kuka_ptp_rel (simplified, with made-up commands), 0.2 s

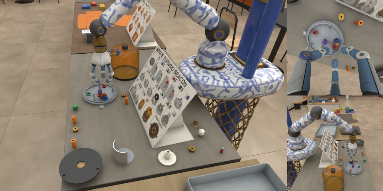R joints 19 50 24 82 -23 53 -70, 603 -33 135, 0 0 -100, 14 99 0, 36, tips 0 -26 147, 22 13 147, -23 13 147. Torso joints 582. Base. Camera 635 894 722, -20 -77 -60, -97 23 4

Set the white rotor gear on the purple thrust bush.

PTP_REL {A1 -3.99, A2 -3.80, A3 -0.81, A4 5.90, A5 1.29, A6 -2.48, A7 9.10}
GRIP(35.9)
